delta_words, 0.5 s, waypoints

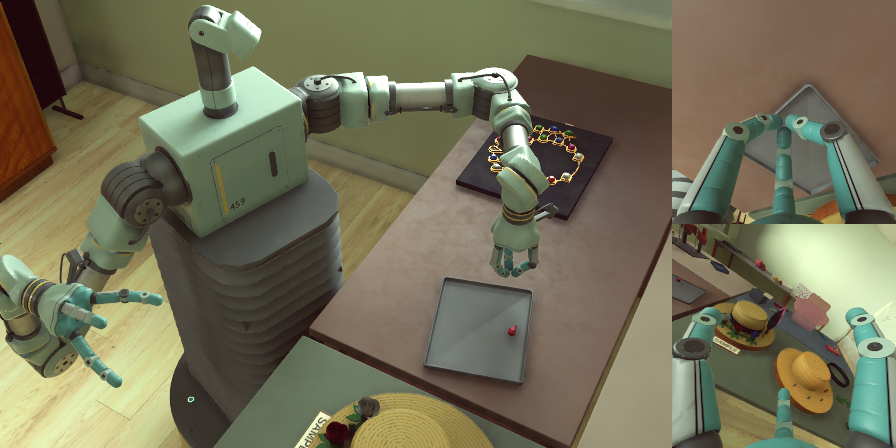R -388 929 765, 90 7 -44, -44 -5 -90, 142, tips 0 -82 147, 71 41 147, -71 41 147. L 292 1156 1086, 0 100 1, 86 0 -51, 5, tips 0 11 147, 9 -5 146, -9 -5 146. Base. Camera 1222, -4 68 73, 100 6 0

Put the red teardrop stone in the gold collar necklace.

R left 1 tipaway 0 L left 11 down 14 near 121 ccw 15i500500500m500500500 B500500500
